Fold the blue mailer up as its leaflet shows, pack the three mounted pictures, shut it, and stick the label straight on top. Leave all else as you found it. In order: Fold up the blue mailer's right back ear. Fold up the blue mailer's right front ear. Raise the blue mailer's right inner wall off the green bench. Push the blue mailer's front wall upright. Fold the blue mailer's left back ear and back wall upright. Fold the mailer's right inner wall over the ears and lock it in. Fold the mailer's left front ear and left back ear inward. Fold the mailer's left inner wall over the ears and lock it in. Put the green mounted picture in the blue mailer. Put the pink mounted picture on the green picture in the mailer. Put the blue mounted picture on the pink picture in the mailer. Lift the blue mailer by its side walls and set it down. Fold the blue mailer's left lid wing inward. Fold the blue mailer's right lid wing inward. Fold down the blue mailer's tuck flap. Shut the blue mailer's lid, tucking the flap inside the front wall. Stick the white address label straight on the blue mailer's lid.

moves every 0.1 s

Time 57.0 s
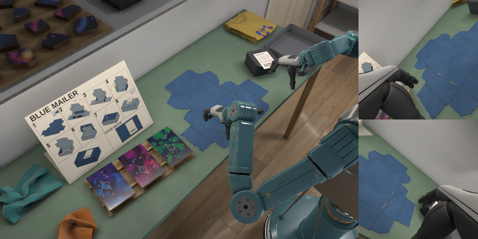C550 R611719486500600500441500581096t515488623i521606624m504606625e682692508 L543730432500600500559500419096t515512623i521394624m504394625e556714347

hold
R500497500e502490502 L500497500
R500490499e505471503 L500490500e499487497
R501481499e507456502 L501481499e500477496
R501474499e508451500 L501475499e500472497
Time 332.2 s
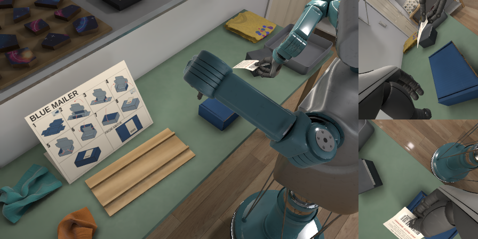C550 R585712496439547564533588467000t516542623i522551625m506552625e646657527 L528721467487599505465500406030t515476624i521431625m504431626e523626390

R493498492
hold
hold
R487516488 L506505507499507498500
R473531475 L512509514498515496500
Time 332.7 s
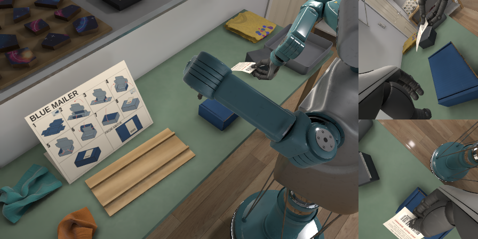C550 R581713493437546562533589467000t516542623i522551625m506552625e640658525 L530721469488599505461500408030t515476624i521431625m504431626e521629390

R467539469501499500500 L512510516497518494500
R470535470501499501500 L512508514498518495500
R483522481e475513484 L509505509499511497500
R495508493
L501500501
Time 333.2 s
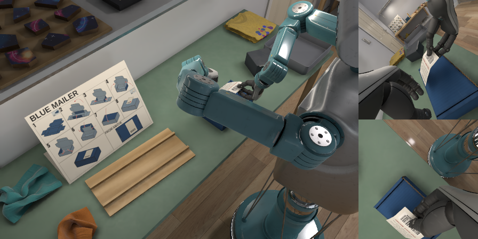C550 R569727481436545562533589469000t516542623i522551625m506552625e622667516 L535725474496600503441500419030t515476624i521431625m504431626e518645392

hold
hold
hold
R500499501
hold
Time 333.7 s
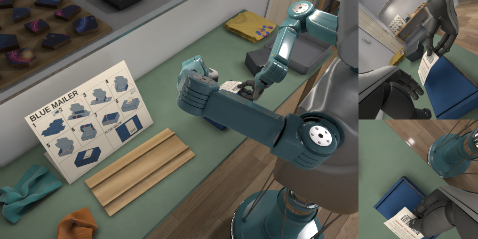C550 R569727481436545562533589468000t516542623i522551625m506552625e623667517 L535725474496600503441500419030t515476624i521431625m504431626e518645392

hold
hold
R499507501t504527486i498484492m499488493 L507502510
R499514503 L515505520
R500517504i499483491m501490494 L518507524
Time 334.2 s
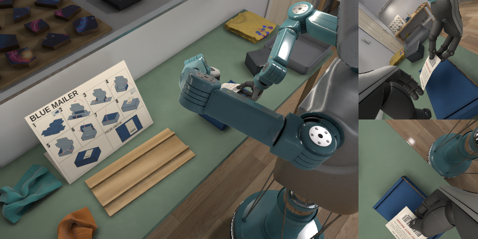C550 R569730482436545562533589469000t515542623i518552625m502550624e623669517 L538726478496600503441500419030t515476624i521431625m504431626e520645396

R500516503i502481490m503493496 L518506524
R500514501 L518505523
R500511500 L518507523
R501510499499500499500 L519515520
R502509498497500497500 L520522517
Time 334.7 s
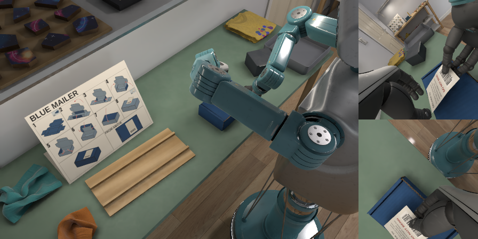C550 R569737483436546562533589468000t516542623i519552624m504550624e624673516 L548731490496600503441500419030t515476624i521431625m504431626e528650408

R503510497496499495500 L519525514
R502510498494499494500 L516524512e511524512
R502509498493500493500 L510521507e505525504
R501508499492500492500 L504518502e502521500
R500506499495500495500 L500514500e501516499
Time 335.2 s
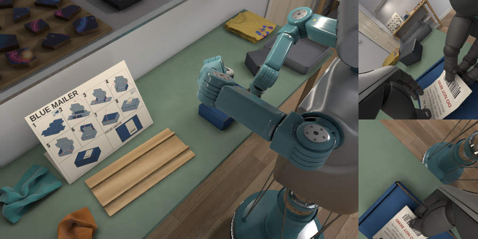C550 R570743481442560555543580459000t516542623i519552624m504550624e625674517 L555743495496600503441500419030t515476624i521431625m504431626e533662413

L500511500e501513499
Rt503527486i500482491 L500507500
hold
L499503499
hold
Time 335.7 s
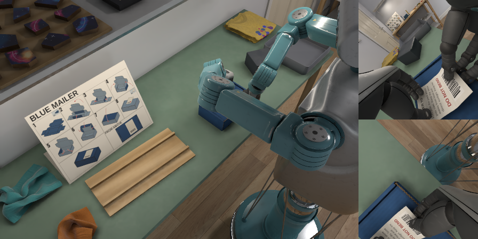C550 R570743481443561555544579458000t516542623i521552624m504551624e625674516 L555745495496600503442500419030t515476624i521431625m504431626e533665413

Rt502527486i498484492m501491495
hold
R501500501500499500500 L499503499500499500500t499500501
R502500503500497499500 L499503499500498500500
R503500504500496499500 L499503499499497500500e499500499
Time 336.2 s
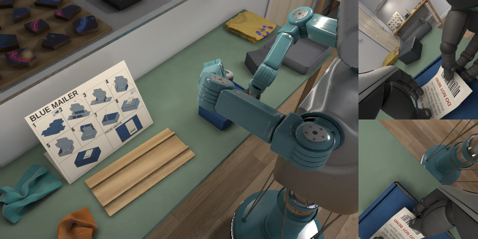C550 R571743481442561553545579458000t516542623i523552624m505551624e625673517 L555745495496600503443500418029t515475624i521431625m504431626e533665412

R504500504500496500500 L500503500500496500500e499501499
R503500503500496500500 L500503500500496500500e499501499
Lt499502500
hold
hold
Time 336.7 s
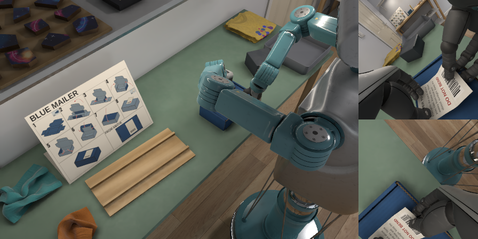C550 R571743482439562550547579460000t517542623i524552624m505551624e627673518 L555745495496600502447500415029t515475624i521431625m504431626e532664412

L500504499t499503500
hold
L500505499
L500506499
hold
